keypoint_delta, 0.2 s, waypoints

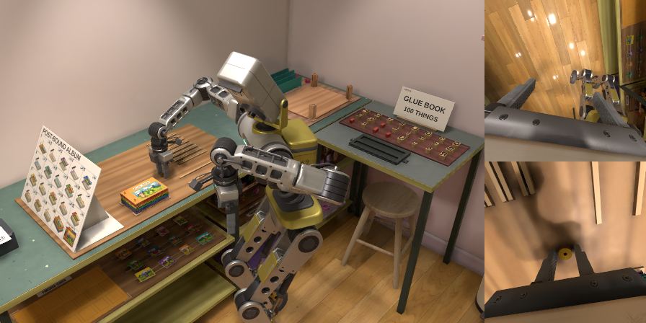R -352 1162 1738, 0 100 0, 70 0 -71, 34. L -54 856 1065, 0 100 0, -25 0 97, 110. Base. Camera 1185, -1 54 84, 100 1 0

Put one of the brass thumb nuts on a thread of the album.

R500499500510500489489500511 B500500500
